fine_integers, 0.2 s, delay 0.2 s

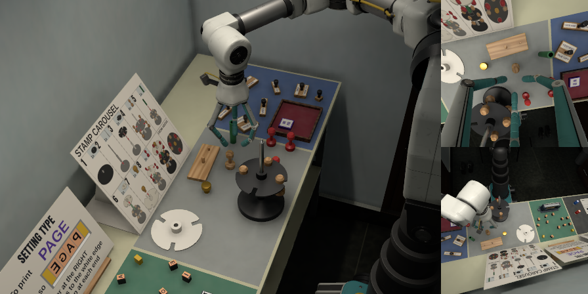R 507 -145 121, -1 0 -100, -63 -78 1, 40, tips 0 -26 199, 23 13 200, -23 13 199. Base. Camera 74 830 1140, 31 -64 -70, -92 -40 -4
50710,-14525,12149,29576,-10493,-112,4025,0,-2638,19929,2315,1348,19965,-2275,1340,19905,0,0,0

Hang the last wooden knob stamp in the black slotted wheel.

52649,-15260,8323,29993,-9212,30,4055,0,-2580,19925,2266,1333,19955,-2299,1366,19913,9,-4,-1
